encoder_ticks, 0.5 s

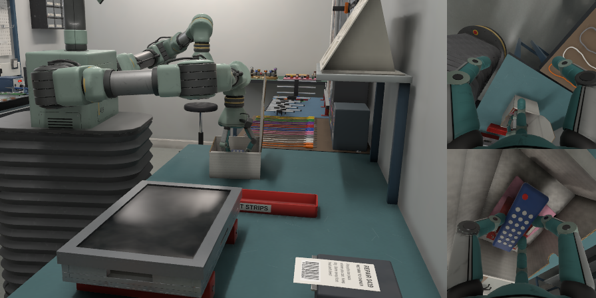R joints 95 10 -95 89 -118 104 46, 488 21 45, 0 0 -100, -100 -1 0, 46, tips 0 -38 147, 24 14 145, -23 14 145. L joints 112 72 -84 121 -124 141 53, 353 369 191, 0 0 -100, 56 83 0, 112, tips 0 64 147, 55 -32 146, -55 -31 147. Torso joints 266. Base. Camera 539 -1358 404, -6 97 -24, 100 6 1
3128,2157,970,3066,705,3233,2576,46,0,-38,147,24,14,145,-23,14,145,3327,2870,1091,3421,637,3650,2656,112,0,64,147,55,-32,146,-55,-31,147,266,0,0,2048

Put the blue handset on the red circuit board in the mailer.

3129,2161,970,3070,705,3233,2576,30,0,-19,141,24,3,143,-21,2,142,3327,2870,1091,3421,637,3650,2656,112,0,65,147,56,-32,146,-55,-32,147,266,0,0,2048
